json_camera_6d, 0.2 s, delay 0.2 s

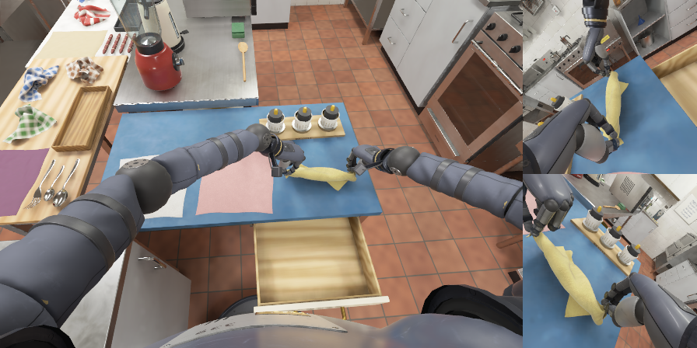R 306 -13 819, -1 52 85, -26 -83 50, 0, tips 17 50 121, 24 55 125, 7 49 123, -10 43 56, -22 42 51. L 97 -9 816, 2 53 85, -95 28 -15, 0, tips 15 -31 124, 18 -45 123, 6 -45 63, -10 -43 56, -22 -41 51. Base. Head -5 58. Camera 1610, 0 -53 -85
{"right": {"position": [0.306, -0.013, 0.819], "rotation": [-0.967, 0.216, -0.137, -0.255, -0.827, 0.501], "gripper": 0.000, "thumb": [0.017, 0.050, 0.121], "index": [0.024, 0.055, 0.125], "middle": [0.007, 0.049, 0.123], "ring": [-0.010, 0.043, 0.056], "little": [-0.022, 0.042, 0.051]}, "left": {"position": [0.097, -0.009, 0.816], "rotation": [0.313, 0.805, -0.504, -0.950, 0.275, -0.150], "gripper": 0.000, "thumb": [0.015, -0.031, 0.124], "index": [0.018, -0.045, 0.123], "middle": [0.006, -0.045, 0.063], "ring": [-0.010, -0.043, 0.056], "little": [-0.022, -0.041, 0.051]}, "base": [0.000, 0.000, 0.000], "head": [-0.088, 1.011]}

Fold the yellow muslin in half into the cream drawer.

{"right": {"position": [0.300, -0.027, 0.859], "rotation": [-0.967, 0.216, -0.135, -0.255, -0.829, 0.499], "gripper": 0.000, "thumb": [0.019, 0.065, 0.113], "index": [0.021, 0.042, 0.119], "middle": [0.005, 0.043, 0.119], "ring": [-0.010, 0.043, 0.056], "little": [-0.021, 0.042, 0.051]}, "left": {"position": [0.100, 0.034, 0.823], "rotation": [0.220, 0.823, -0.524, -0.975, 0.195, -0.103], "gripper": 0.000, "thumb": [0.018, -0.060, 0.113], "index": [0.023, -0.020, 0.109], "middle": [0.006, -0.045, 0.063], "ring": [-0.010, -0.044, 0.056], "little": [-0.021, -0.041, 0.051]}, "base": [0.000, 0.000, 0.000], "head": [-0.087, 1.010]}
